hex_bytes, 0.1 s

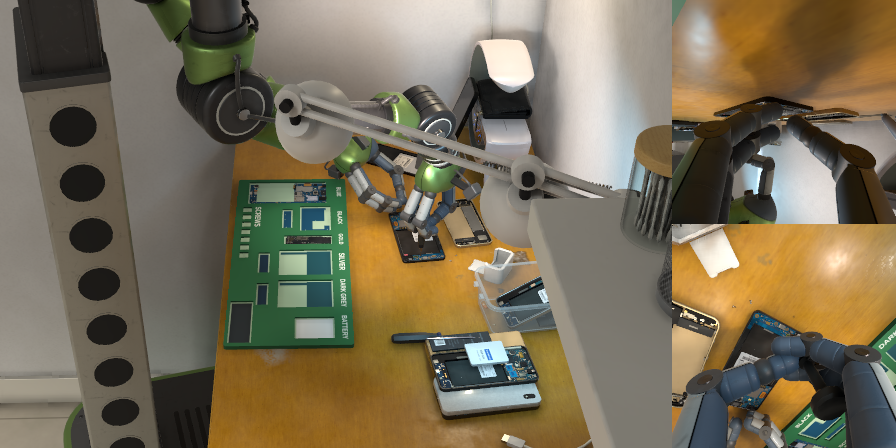R 154 1003 1368, -14 98 -12, -69 -18 -70, 0, tips 0 4 125, 12 -1 128, -12 4 128. L 110 1027 1499, 65 57 -51, 65 -7 75, 4, tips 0 11 146, 12 -10 147, -12 -10 147. Base. Camera 1054, 0 58 81, 100 0 0

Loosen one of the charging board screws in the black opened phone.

8007FA819800800800FFF800800800800800800800800800800800800800800800F6C800800800800800800800800800800800800
